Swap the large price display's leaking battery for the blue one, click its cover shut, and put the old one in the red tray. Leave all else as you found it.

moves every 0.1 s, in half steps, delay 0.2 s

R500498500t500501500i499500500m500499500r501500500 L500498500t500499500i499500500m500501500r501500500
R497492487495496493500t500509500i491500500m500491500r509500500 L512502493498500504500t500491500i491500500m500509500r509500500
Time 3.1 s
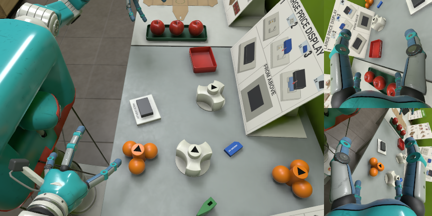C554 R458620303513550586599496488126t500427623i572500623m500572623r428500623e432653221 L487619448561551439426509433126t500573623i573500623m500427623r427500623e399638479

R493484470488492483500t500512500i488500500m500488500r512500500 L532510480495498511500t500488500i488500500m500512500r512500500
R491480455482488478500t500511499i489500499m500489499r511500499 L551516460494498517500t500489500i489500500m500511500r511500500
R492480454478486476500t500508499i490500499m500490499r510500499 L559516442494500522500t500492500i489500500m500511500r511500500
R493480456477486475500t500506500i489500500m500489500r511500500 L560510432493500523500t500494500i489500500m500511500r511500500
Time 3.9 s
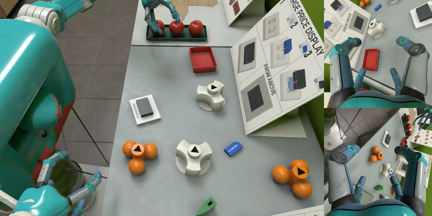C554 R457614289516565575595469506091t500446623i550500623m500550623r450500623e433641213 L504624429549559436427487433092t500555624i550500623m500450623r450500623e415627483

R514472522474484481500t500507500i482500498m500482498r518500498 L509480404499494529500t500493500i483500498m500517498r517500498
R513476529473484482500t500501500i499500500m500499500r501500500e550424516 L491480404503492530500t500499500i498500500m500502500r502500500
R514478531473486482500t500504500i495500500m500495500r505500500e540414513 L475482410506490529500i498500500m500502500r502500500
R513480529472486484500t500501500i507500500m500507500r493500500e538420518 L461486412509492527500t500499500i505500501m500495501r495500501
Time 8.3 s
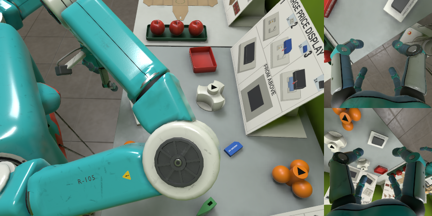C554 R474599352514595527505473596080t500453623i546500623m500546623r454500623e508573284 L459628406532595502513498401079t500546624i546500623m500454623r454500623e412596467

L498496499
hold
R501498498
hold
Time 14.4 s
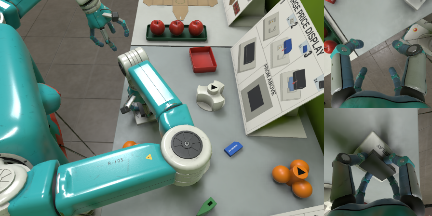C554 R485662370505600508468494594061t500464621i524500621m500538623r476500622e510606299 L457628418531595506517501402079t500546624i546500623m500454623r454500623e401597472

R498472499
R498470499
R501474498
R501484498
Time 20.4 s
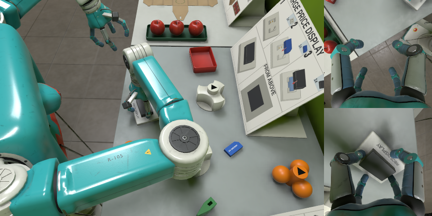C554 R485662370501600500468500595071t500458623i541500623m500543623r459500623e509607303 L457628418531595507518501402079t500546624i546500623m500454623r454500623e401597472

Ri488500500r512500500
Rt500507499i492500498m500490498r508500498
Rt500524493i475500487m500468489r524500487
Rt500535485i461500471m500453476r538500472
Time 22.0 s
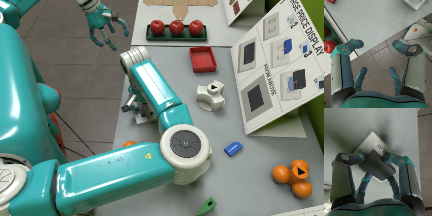C554 R485663370504600505468496595061t500464621i524500621m500538623r476500622e510607300 L457628418531595507518501402079t500546624i546500623m500454623r454500623e401597472

R499514497t500536484i461500471
R500506500508500502500
R500500500500500504500
R500492500493500505500
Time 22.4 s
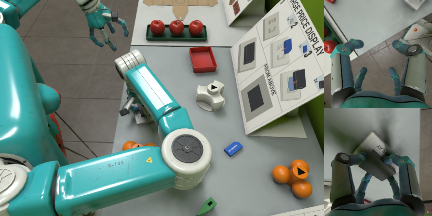C554 R485662370509599513467491594061t500464621i524500620m500538623r475500622e511607298 L457628418531595507518501402079t500546624i546500623m500454623r454500623e401597472

R500480500496500505500e499480506
R500470500e501478498
R499470497i460500470m500451470
R498476499
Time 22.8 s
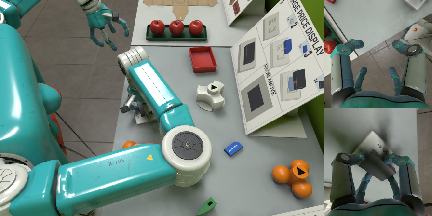C554 R485661370505599509468493594061t500463621i524500621m500538623r476500622e511606299 L457628419531595507518501402079t500546624i546500623m500454623r454500623e401597472

R498486499
hold
R498496499
hold
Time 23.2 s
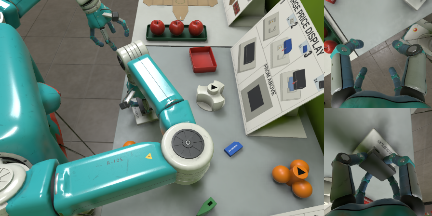C554 R485656370505599510468492594061t500463621i524500621m500538623r476500622e511603299 L457628419531595507518501402079t500546624i546500623m500454623r454500623e401597472

R500492500
R506470496498492499500
R515446492498482499500
R540440482498474499500
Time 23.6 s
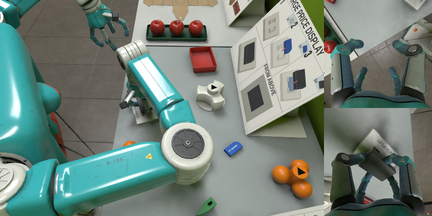C554 R485655370505599510468492594061t500463621i524500621m500538623r476500622e511603299 L457628418531595507518501402079t500546624i546500623m500454623r454500623e401597472

R569450469496470498500
R586478464496468498500
R592506463496468498500
R586536466496468500500
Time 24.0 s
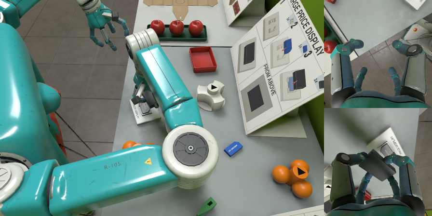C554 R494645366504600509452494587061t500463621i524500621m500538623r476500622e512597293 L457628418531595507518501402079t500546624i546500623m500454623r454500623e401597472

R572556471496468500500
R547568481496472500500
R523566489496478500500t500536483i460500469r540500470
R506552496497488501500
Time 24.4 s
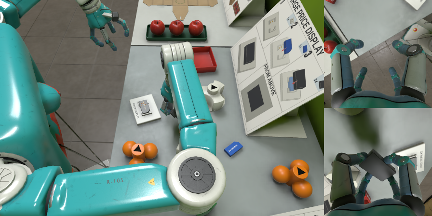C554 R511650359503600506434497575061t500464621i524500621m500538623r476500622e514601284 L457628418531595507518501402079t500546624i546500623m500454623r454500623e401597472

R500534500500496500500
R498522499
R498514499501500498500
R498508499
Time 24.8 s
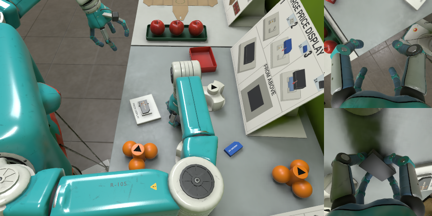C554 R516663357501600504425498566061t500464621i524500621m500538623r476500622e513607283 L457628418531595507518501402079t500546624i546500623m500454623r454500623e401597472

hold
hold
R498498499t500520494i476500488m501471490r524500488 L504500493
Rt500501500i499500500m500499500r501500500 L507504486497500501500
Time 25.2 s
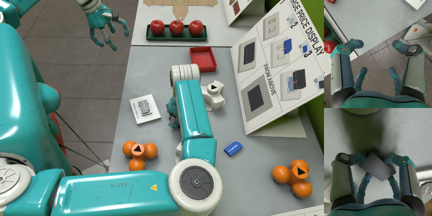C554 R516666357502600504425499566061t500463621i524500621m500538623r476500622e513609283 L457628418531595507518501402079t500546624i546500623m500454623r454500623e401597472

Rt500499500i501500500m500501500r499500500 L511506478495498502500
R496498498t500498500i502500500m500502500r498500500 L512506475495498502500
Rt500497500i502500500m500503500r497500500 L515506469494498504500
Rt500492501i512500501m500507500r488500500 L516506468492498503500
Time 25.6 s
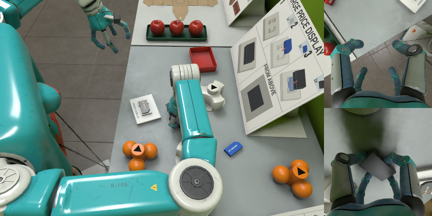C554 R516666357502600504425499566065t500461622i526500622m500540623r474500623e513608283 L459630416530595505518499402079t500546624i546500623m500454623r454500623e404598471

Rt500489501i522500501m500509500r479500500 L519506467492498503500
R498496499i526500501m500507500r483500500 L519504465492498503500
R499488497t500496500i524500500m500501500r490500500e501490498 L519502460493498501500
R499476497500498500500t500502500i518500499e502480496 L519502460493498501500
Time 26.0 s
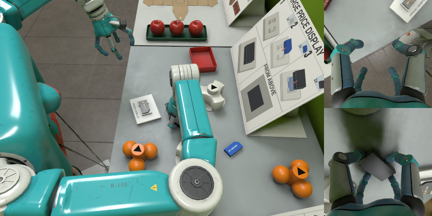C554 R516666357502600504425499566075t500456622i530500621m500544623r467500623e513608283 L462631410528596501519495402079t500546624i546500623m500454623r454500623e410600468

R499460502502490496500i503500500 L518502462494500504500
R500450504504482493500t500503501i494500501 L518502464494498504500
R506444505504474491500i491500501 L518502464493498501500
R511444505505470489500t500501500 L518502462493498501500
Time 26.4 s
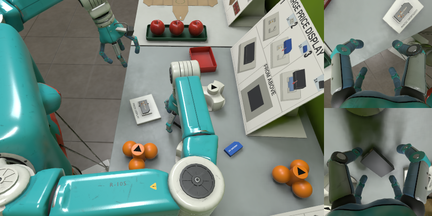C554 R516662357502600504424499565083t500451623i556500622m500547623r454500623e514605283 L467633402526596496521490403079t500546624i546500623m500454623r454500623e418601463

R519446503503468488500 L520502463492498503500
R529450501503466488500 L520504463492498503500
R538460496503466488500 L518504462492498503500
R544468493502466487500 L518504464492498503500
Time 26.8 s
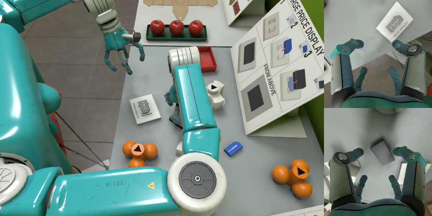C554 R518651358508599509412503548080t500453623i548500623m500547623r454500623e514599282 L471634394525597491523486404079t500546624i546500623m500454623r454500623e424602458

R549476486500466487500 L519504465492498503500
R550484484499466488500 L519506465492498503500
R552490481499466488500 L518510464492500503500
R552496476497466487500 L518512464491500505500
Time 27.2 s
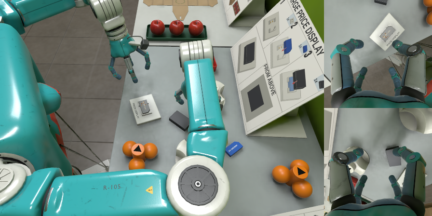C554 R529643357515598513403512521080t500453623i547500623m500547623r454500623e514596279 L477635385522596485525480405079t500546624i546500623m500454623r454500623e429604452

R549500473496468489500 L519516467490498506500
R547504472496468489500 L518518469490498506500
R545506471496466489500 L514522471491498505500
R544510466495466488500e497500470 L511526477491498505500
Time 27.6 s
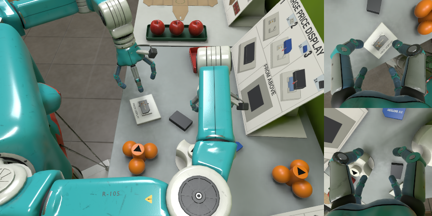C554 R540642352519597515402520496080t500453623i547500623m500547623r454500623e514596274 L481639377518596479527475407079t500546624i546500623m500454623r454500623e433607447

R540516464495466488500 L509528482490500506500
R535518461496466489500 L505528489492500507500
R526524457496466489500 L502524492494500504500
R518526455495468487500 L500520496495500502500
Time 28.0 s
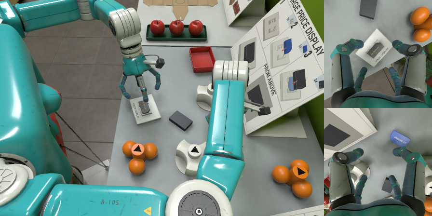C554 R550645345523596517408527471080t500453623i547500623m500547623r454500623e513597269 L484645372514595473529469409079t500546624i546500623m500454623r454500623e435612444

R508526461497472487500 L499514497495498502500
R500524469498476490500 L500508500496498503500
R496514480498486495500 L500502500
L498500499
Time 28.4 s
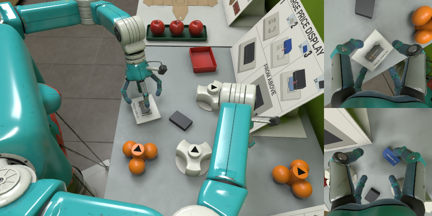C554 R554651337526595519419532451080t500453623i547500623m500547623r454500623e512599260 L484649371512594469530467410079t500546624i546500623m500454623r454500623e435616443

hold
R498496499500500500500
hold
Lt500510500i492500500m500508500r508500500
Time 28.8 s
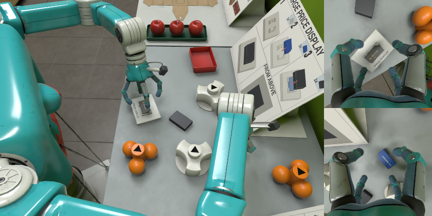C554 R554653334527594520425534444080t500453623i547500623m500547623r454500623e511600257 L484651371511594468531466411079t500546624i546500623m500454623r454500623e435617443

Lt500509502i485500500m500512502r515500500
Lt500508501i485500500r515500500
Lt500507501i488500500m500520496r512500500
Lt500508500m500520495
Lt500508500m500519494
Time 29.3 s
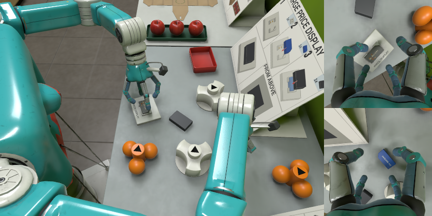C554 R554653334527594520425534444080t500453623i547500623m500547623r454500623e511600257 L484651371511594468531466411079t500556625i533500623m500464625r467500623e435617443

Lt500508499m500518492
Lt500508499m500517491
Lt500508498m500516489
Lm500515488
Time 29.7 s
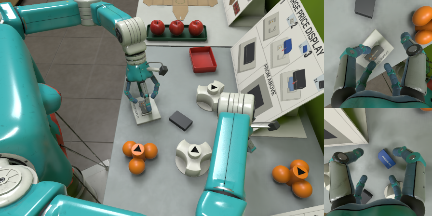C554 R554653334527594520425534444080t500453623i547500623m500547623r454500623e511600257 L484651371511594468531466411065t500567625i529500623m500488617r471500623e435617443

Lt500503499m500514487
Lm500512486
Lm500511485
L498500499m500509485
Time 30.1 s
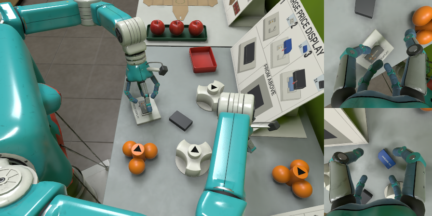C554 R554653334527594520425534444080t500453623i547500623m500547623r454500623e511600257 L484651371511594468531466411054t500574623i528500623m500506602r472500623e435617443

L496516500m500507485
L493532501m500504488
L493538501
L496536500498498499500
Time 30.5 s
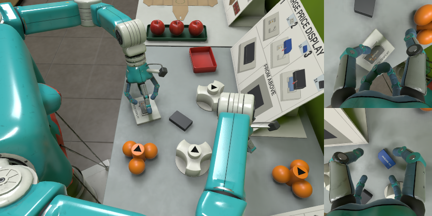C554 R554653334527594520425534444080t500453623i547500623m500547623r454500623e511600257 L484653371511594468531466411044t500574623i528500623m500516585r472500623e434618444

L496528498
L498518499500500500500
L498508499
hold
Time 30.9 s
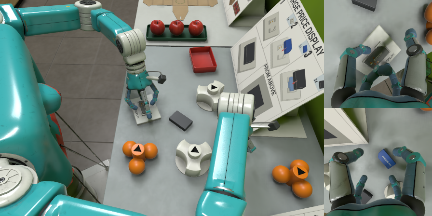C554 R554653334527594520425534444080t500453623i547500623m500547623r454500623e511600257 L483661371512594467531465412043t500574623i528500623m500517580r472500623e433622444

hold
hold
Li490500501r510500501
hold
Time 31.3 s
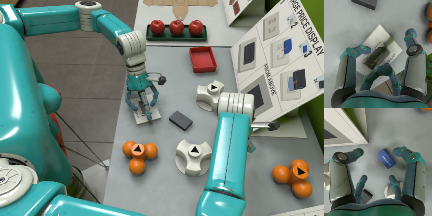C554 R554653334527594520425534444080t500453623i547500623m500547623r454500623e511600257 L483662371511594467531466411043t500574623i528500623m500517580r472500623e432623444

Li489500500r511500500
Li492500499r511500498
Li492500498
Li489500496r511500496
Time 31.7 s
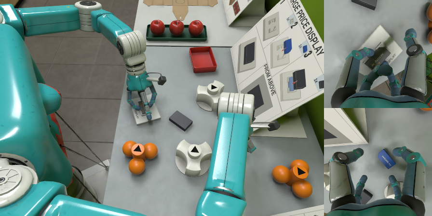C554 R554653334527594520425534444080t500453623i547500623m500547623r454500623e511600257 L483662371511594467531466411043t500574623i520500624m500517580r481500624e432623444

Li485500494r513500494
Li482500492r516500493
Li482500491r518500491
Li481500490r519500490
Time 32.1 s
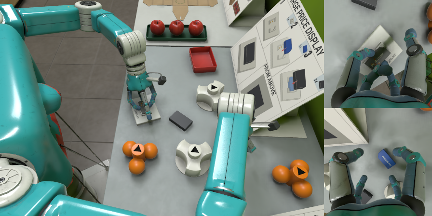C554 R554653334527594520425534444080t500453623i547500623m500547623r454500623e511600257 L483661371511594467531466411043t500574623i519500625m500517580r482500624e432623444

hold
hold
Ri485500500m500485500r515500500
Rm500492503
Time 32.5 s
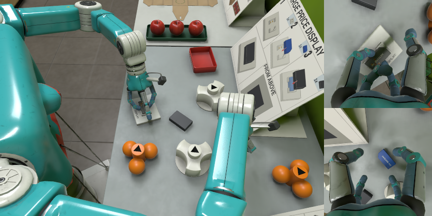C554 R554653334527594520425534444080t500453623i547500623m500547623r454500623e511600257 L483662371511594467531466411043t500574623i518500624m500517580r482500624e432623444

Ri485500500m500483498r515500500
Ri490500500m500480495r509500500
Ri494500500m500480495
Rm500481493
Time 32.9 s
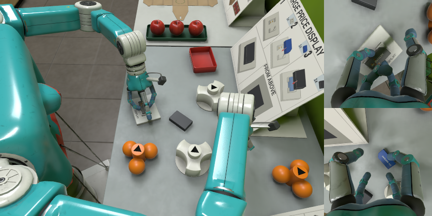C554 R554653334527594520425534444066t500453623i532500623m500533624r468500623e511600257 L483662371511594467531466411043t500574623i518500624m500517580r482500624e432623444

Rm500482491
Rm500483490
Rm500484489
Rm500486487
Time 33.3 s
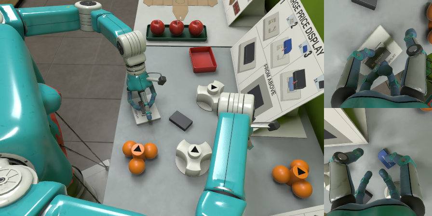C554 R554653334527594520425534444043t500453623i528500623m500509615r472500623e511600257 L483662371511594467531466411043t500574623i518500624m500517580r482500624e432623444

Rm500487487
Rm500488486
R498500499m500490485
R501516494m500491485
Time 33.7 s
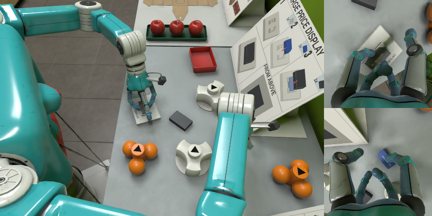C554 R554653334527594520425534444026t500453623i528500623m500493600r472500623e511600257 L483662371511594467531466411043t500574623i518500624m500517580r482500624e432623444

R502532487m500495487
R503538486m500498490
R502536487
R501528494
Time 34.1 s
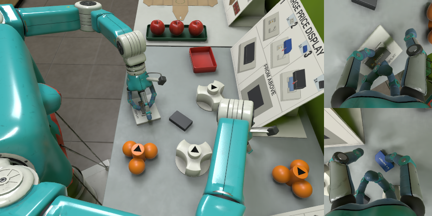C554 R555658332527594520425534444016t500454623i528500623m500483583r472500623e511602256 L483662371511594467531466411043t500574623i518500624m500517580r482500624e432623444

R499520497
R498508499
hold
hold
